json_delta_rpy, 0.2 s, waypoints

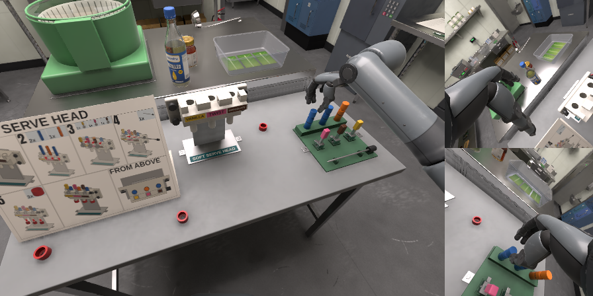R 675 -308 132, 0 0 -100, 95 32 0, 33, tips 17 23 123, 26 72 125, 6 72 125, -13 40 66. L 576 193 484, 0 0 -100, -100 0 0, 96, tips 17 13 122, 29 -106 123, 6 -107 125, -18 -107 121. Base. Head 0 50. Camera 128 0 552, 65 0 -76, 0 -100 0

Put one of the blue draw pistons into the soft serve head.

{"right": {"position": {"x": 0.1, "y": -0.4, "z": -0.2}, "grip": 0.35, "thumb": {"thumb_x": 0.0, "thumb_y": -0.8, "thumb_z": 0.1}, "index": {"index_x": -0.3, "index_y": 0.5, "index_z": 0.1}, "middle": {"middle_x": 0.0, "middle_y": 0.4, "middle_z": 0.1}, "ring": {"ring_x": 0.0, "ring_y": 0.0, "ring_z": 0.2}}, "left": {"position": {"x": 0.2, "y": 0.1, "z": -0.4}, "rotation": {"roll": 0.1, "pitch": 0.0, "yaw": 0.1}}}
